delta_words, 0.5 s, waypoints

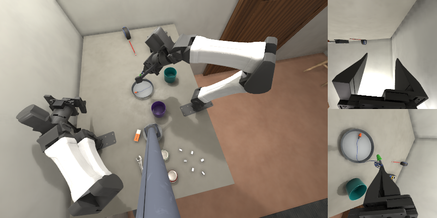R -101 446 378, -54 71 44, -63 -69 34, 0. L -448 512 236, -14 34 93, -97 -26 -6, 75. Camera 619, 0 93 36, 100 0 0

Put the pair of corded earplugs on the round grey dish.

R left 17 down 49 near 8 tipaway 0 L right 0
